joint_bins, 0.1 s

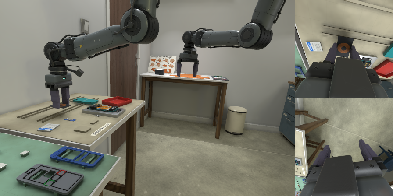R joints 8 -4 -12 89 -14 -98 27, 462 -120 165, 0 0 -100, 0 -100 0, 94. L joints 2 -2 50 82 18 -81 -8, 279 535 57, 0 0 -100, 86 -51 0, 43. Torso joints 647. Base. Camera -489 376 268, 94 -26 -24, -25 -97 4

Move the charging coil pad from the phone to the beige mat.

128 128 128 128 128 128 128 255 131 132 134 118 125 133 126 91 128 128 128 128
